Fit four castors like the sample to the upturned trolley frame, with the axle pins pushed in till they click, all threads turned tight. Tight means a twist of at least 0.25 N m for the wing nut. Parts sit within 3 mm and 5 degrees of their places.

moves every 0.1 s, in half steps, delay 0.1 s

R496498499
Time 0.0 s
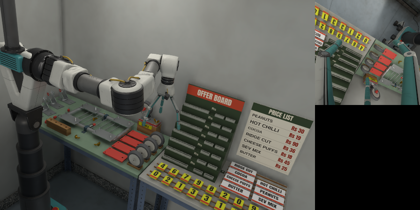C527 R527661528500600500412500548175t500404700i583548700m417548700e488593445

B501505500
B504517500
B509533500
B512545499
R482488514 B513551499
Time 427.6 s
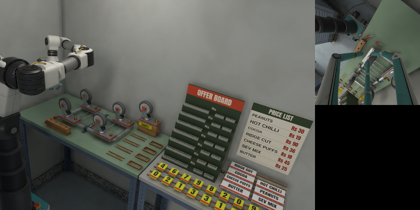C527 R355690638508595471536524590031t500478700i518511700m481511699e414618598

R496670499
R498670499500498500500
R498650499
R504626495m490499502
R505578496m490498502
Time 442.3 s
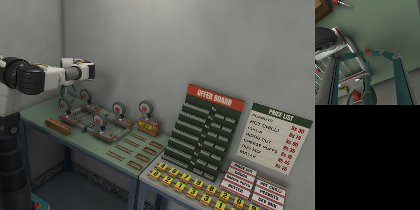C527 R369729667500600500493500600031t500478699i519511700m481511700e417636595

hold
hold
hold
R497504500
R499514502
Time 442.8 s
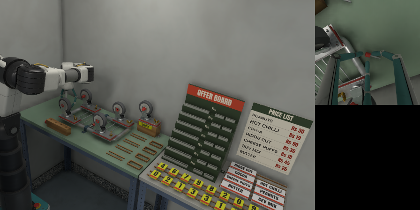C527 R369735667500600500492500600031t500478699i519511700m481511700e416639595

R499524502
R499530502
R498528499
R498522499
R498512499
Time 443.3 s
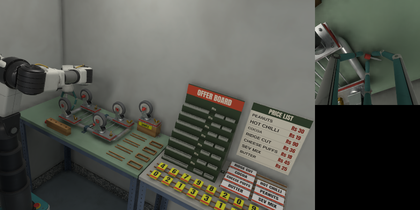C527 R369740668500600500492500600031t500478699i519511700m481511700e414642595

hold
hold
Rt500502500i498498500m503498500
Rt500508500i496497500m505497500
Rt500505500i496497500m505497500
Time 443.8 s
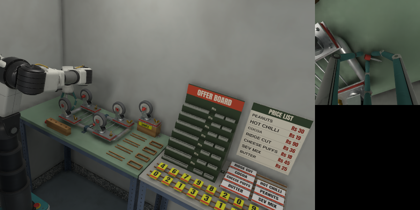C527 R369742668500600500492500600028t500479699i518510699m483510700e413643595

Rt500504500i496498500m505497500
Rt500504500i496498500m504498500
Rt500503499i495498498m505498498
Rt500506498i490495496m510495496
Rt500509496i486492494m515492493
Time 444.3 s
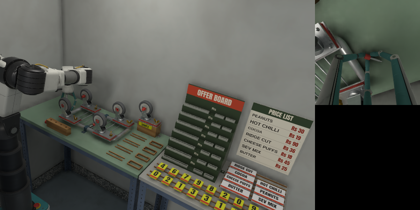C527 R369742668500600500492500600018t500486699i514508699m487507700e414643595

Ri487493495
Ri487495496
Rt500507498
Ri487496496m514492495
hold
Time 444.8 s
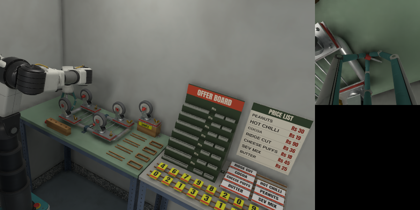C527 R369742668500600500492500600015t500488698i513506699m487507699e414643595

hold
R498468499
R498432499
R497390500i487497495
R497364498
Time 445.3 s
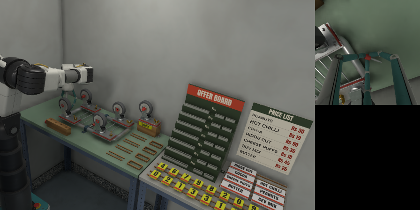C527 R369735668500600500492500600015t500488698i513506699m487507699e415640595

R497346498
R497342490500502500500
R493352464500514500500
R488372430501528498500t500506498i488496496m516494494
R484408391504542498500
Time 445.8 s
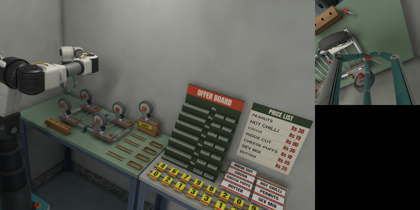C527 R369704665500600501496499600014t500488698i512507698m486506699e422624594

R480442363505554496500
R477468348505560496500
R476482342506564499500
R476498345506564499500
R479518354504560501500
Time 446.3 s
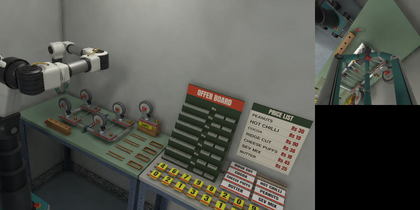C527 R365694636503600506535494593014t500488698i512507698m487507699e437614586

R482556390503546500500
R487588429500530500500i487497496
R491600465500516500500
R495588486
R496556495
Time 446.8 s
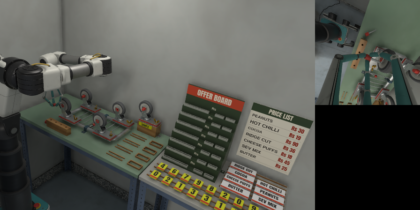C527 R363708617504600507559492580015t500488698i512507698m487507699e442619583

R497528498
hold
R497500500
hold
hold
R500498503500490500500t499505499m517495494
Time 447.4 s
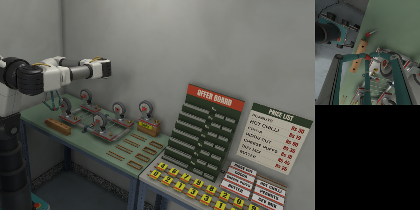C527 R363713617504600507559492580015t500488698i512507698m487507699e441623583

R504496508501482498500
R506496512501482498500
R507498513i487497496
R506498515
R506498515
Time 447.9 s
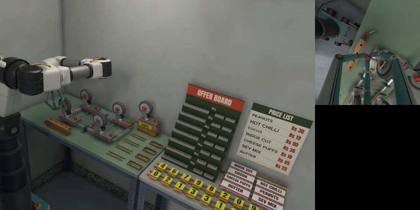C527 R364713619504600508552491585015t500488698i512507699m487507699e442623582

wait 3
Rt499504499
Rt499504499
hold
R499498504
R503498512
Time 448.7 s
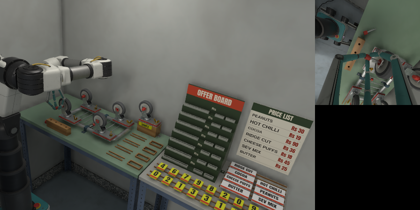C527 R365713621504600508552491585015t500488698i512507699m487507699e442623582

R508498519
R512498524
R510498520i487497496
R505498514t499504498m517495493
Rt499505498m518495493
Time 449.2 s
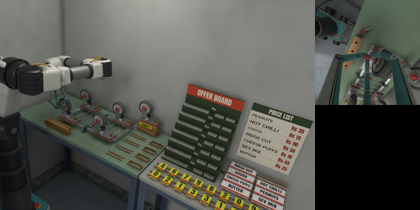C527 R367713625504600507552492585015t500487699i512507699m487506699e442623582

Ri488499497m517496494
Rt499506498
hold
Rt499504499i491499497m513498496
Rt500501500i497500499m504499499
Rt500499500i501500500m499500500
Rt500499500i501501500m499501500
Rt500499500i501502500m499502500
Rt500498500i502502500m499502500
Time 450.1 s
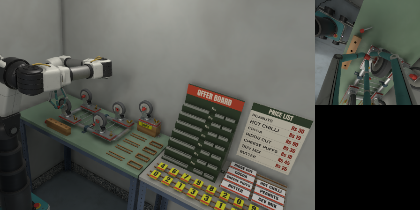C527 R367713625504600508552491585019t500484699i514506699m485506699e442623582

Rm499502500
hold
R497498498
R493500487500498500500
R487500475498496499500i501501500m499501500
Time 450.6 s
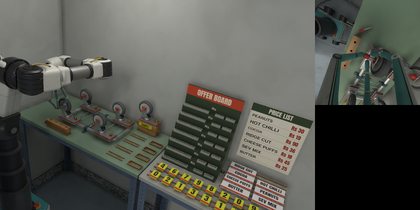C527 R367713625504600508552491585023t500482699i516508699m484508699e442623582

R481502465497494500500t500499500
R480500464497492500500t500498500i501501500m499501500
R484500475i501501500m499501500
Rt500499501
Rm500501500
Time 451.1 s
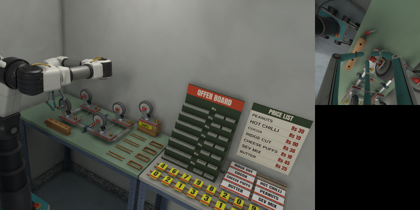C527 R365714620504600507548492587027t500480699i517509699m482509699e442623582

hold
Rt500505500i496498500m505498500
Rt500506500
Rt500506500m504498500
Rt500506500i496498501m504497500
Rt500506500m504497500
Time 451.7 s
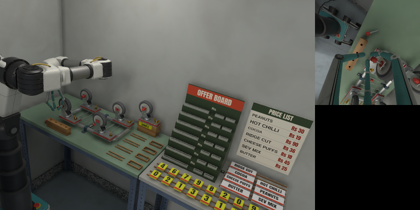C527 R364714619504600507548492587017t500486700i514508699m487508699e442623582

Rt500506500i496498500m504497500
Rt500506500i495497500m505498500
Rt500505500i495497500m505498500
Ri495497500m505498500
Ri498499499m501499499
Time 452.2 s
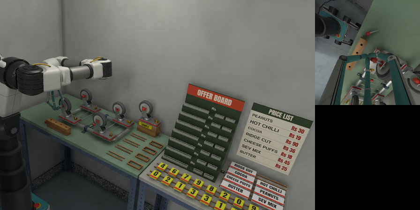C527 R364714619504600507548492587001t500495700i507504700m493504700e442623582

R499500502503500500500t500506498i493496497m506496497
R502500507505500496500
R506500512509500495500
R506498515513500493500t500506498
R506498518513500493500m506496498
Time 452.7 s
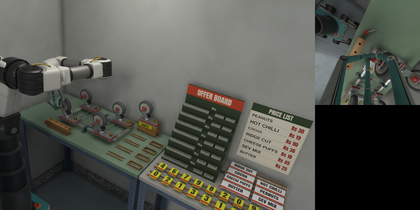C527 R365714621505599510548489587000t500496700i506503700m494503699e442623582

R510498523515500491500
R512500527515500491500
R515500529517500491500t500507497
R517500534517500491500i494501498
R517500534517502491500m505501498
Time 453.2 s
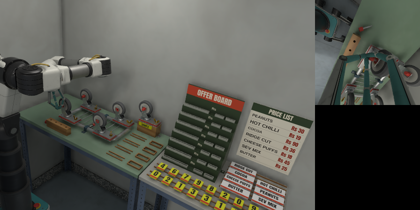C527 R367714625511597520547477586000t500493701i506499699m494499699e441621583

R513500528513502493500
R508498522509502495500t500508497i495502499
Ri495504499m505503499
R506498515504500498500
R506498515
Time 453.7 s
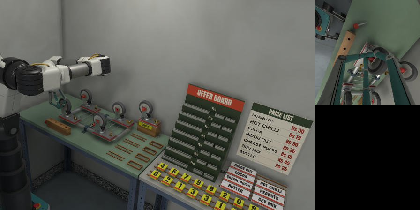C527 R369714628514596526546470584003t500490701i506496698m494496698e440620584

Ri496506500m505505500
Rt500509497
hold
R505498514i496507500
R499498502496502502500m504506500
R493496489488502506500t500509497i497506500m504505500
R486490479483500509500t500505497i499507500m501506500
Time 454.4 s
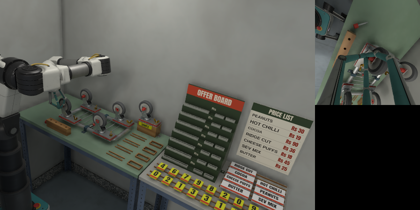C527 R369714627514596525546472584001t500491701i506498698m494498698e440620584

R482486474481500511500t500497499i504508501m497507501
R484486478485500509500t500491500i507507501m494506501
Ri506504501m494504501
R496496495
Rt500500501i500499500m499500500
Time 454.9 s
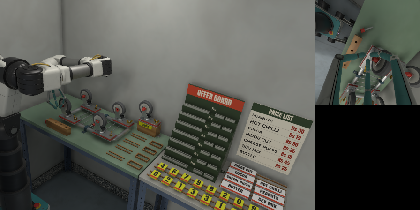C527 R366712623508599515548483586016t500485699i512509700m488508700e442621583

Rt500501500i499499500
Rm501499500
Ri499499500
R493498499498494499500t500497500i503501500m497501500
R468500498493472499500t500491500i508504500m492504500
R440504496484444501500t500493500i507503500
R410518496478418503500i504502500m496502500
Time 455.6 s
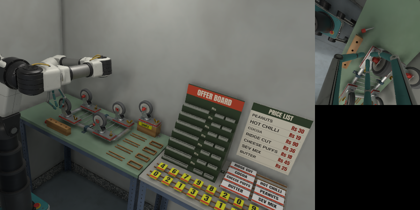C527 R365712623507599514544484589023t500482700i515509700m485509700e441621583

R397536496474406505500
R416568498479422504500
R446596498486448505500
R474602498
R490590497499490502500
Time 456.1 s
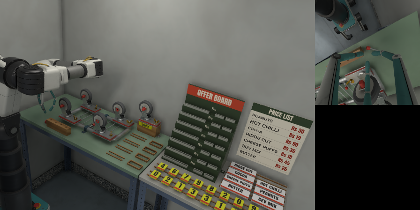C527 R348723621501600500491500600031t500478700i519511700m481511700e428629591

R497556498
R497528498
hold
hold
R498498499
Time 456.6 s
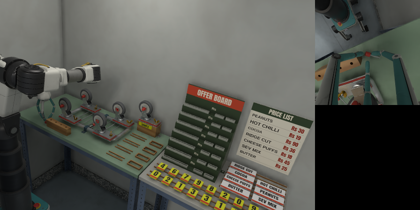C527 R347735621500600500486500599031t500478700i519511700m481511700e426636591

hold
R498502499
R497510500
R497520500
R497528500
R498530499
R498526499
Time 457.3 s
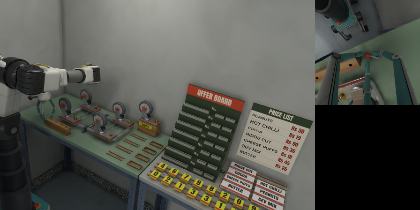C527 R347738621500600500486500599031t500478700i519511700m481511700e425638591

R498518499
hold
hold
R497500500
Rt500505500i495497500m505497500
hold
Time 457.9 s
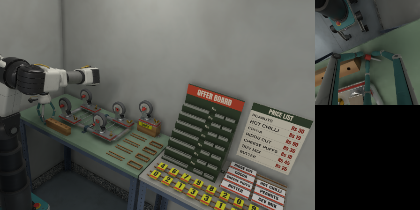C527 R347742621500600500486500599031t500478700i519511700m481511700e425640590

Rt500505500i495497500m505497500
Rt500505500i495498500m504497500
Rt500503499i494497498m505497498
Rt500506497i490494495m510494495
Rt500509496i486492494m515492494
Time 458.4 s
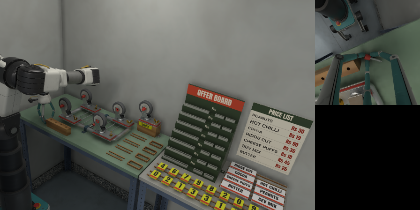C527 R347742621500600500486500599018t500485700i514508700m486508700e425640591

R498498499m514494495
Rt500506498i490497497m512495496
Rt500504499i492499498m510495497
hold
Rt500503499
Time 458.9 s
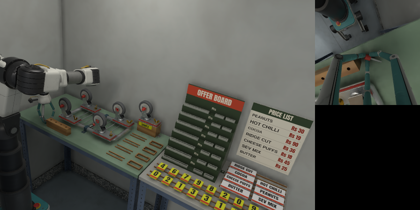C527 R347742621500600500486500599015t500487698i513505699m487507699e425640590

hold
hold
R498464499i491499497m511495496
R498428499
R497382500
R497358498
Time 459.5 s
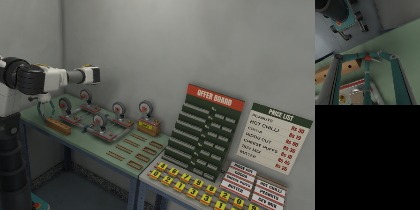C527 R347737621500600500486500599016t500487698i512506699m486507699e426637591

R496340499i491499498
R498336499
R503334500t500504499i490499497m512494495e521404493
R517344501500504500500t500505499i488498496m513494495
R557378501501512498500t500506499i487497496m515494495
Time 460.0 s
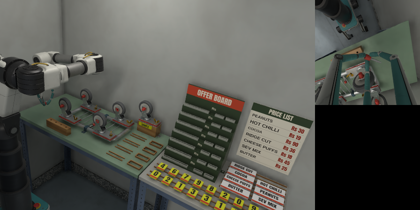C527 R347705621500600500486500599015t500487698i512507699m486507699e430619591

R600424502502522497500t500506498i486496495m516494494
R636476505504528498500
R650514503504532498500
R656536505504532498500
R654544504505534496500t500504499
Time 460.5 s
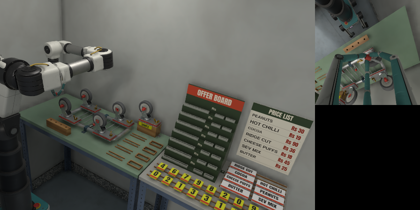C527 R368690622501600503501497600014t500489697i512507699m487506699e446610579

R653544505505532496500e581516406
R653544505505532496500m516495494
R655542506505532496500
R654546504505534496500m516496495
R655542506507534498500t500503499
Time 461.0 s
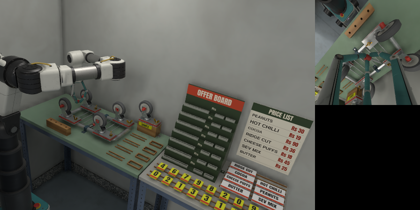C527 R402700624503600506525494597014t500489698i512507699m487506699e463614559

R653542505507534498500
R653542505508532499500i485496495
R652542504508532499500
R637538503507528498500
R614530503507524498500m517496494
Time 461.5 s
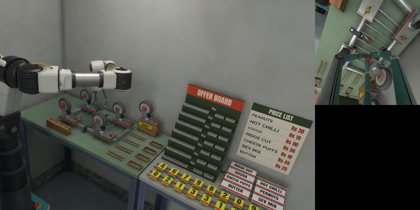C527 R435709625505599509548489587014t500489698i512507699m487507699e472619541

R572518503504516498500
R534506501m516497495
hold
Rt500502500
hold
